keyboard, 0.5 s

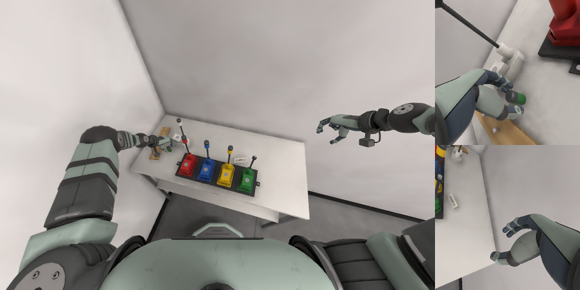R 400 424 324, 0 100 0, -43 0 90, 42, tips 13 12 104, 20 67 105, 5 66 105, -9 34 55. L -291 724 465, 0 100 0, -58 0 -82, 38, tips 13 -14 105, 20 -64 105, 6 -64 106, -8 -34 56. Base. Head 0 56. Camera 1556, 0 83 56, 100 0 0

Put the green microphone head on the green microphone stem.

R> x1 L> x19 thumb 0 -9 0 index 0 8 0 middle 0 10 0
